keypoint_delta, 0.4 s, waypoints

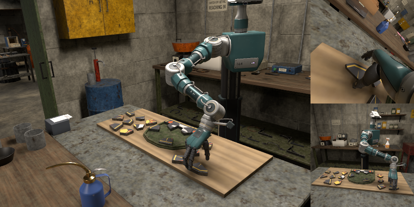R 144 573 915, 0 100 1, -83 0 -56, 89, tips 15 -5 125, 23 99 126, 6 99 126, -10 40 66, -21 39 60. Base. Camera 636, -2 32 95, 100 6 0

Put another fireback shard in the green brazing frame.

R499506501493501494509501505t500507500i500493500m500493500r500500500l500500500 B500500500
